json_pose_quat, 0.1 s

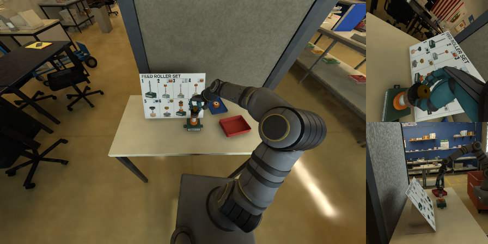R 511 143 996, -1 -1 -100, 61 79 -2, 33, tips 12 16 104, 20 60 105, 6 61 105. Base. Camera 14 166 1510, 61 6 -79, 10 -100 0
{"arm": {"position": [0.511, 0.143, 0.996], "rotation": [0.003, -0.322, -0.947, 0.007], "gripper": 0.033, "thumb": [0.012, 0.016, 0.104], "index": [0.020, 0.060, 0.105], "middle": [0.006, 0.061, 0.105]}, "base": [0.000, 0.000, 0.000]}

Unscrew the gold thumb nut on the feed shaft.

{"arm": {"position": [0.511, 0.142, 0.997], "rotation": [0.000, -0.564, -0.826, 0.005], "gripper": 0.034, "thumb": [0.012, 0.015, 0.104], "index": [0.020, 0.062, 0.105], "middle": [0.006, 0.062, 0.105]}}
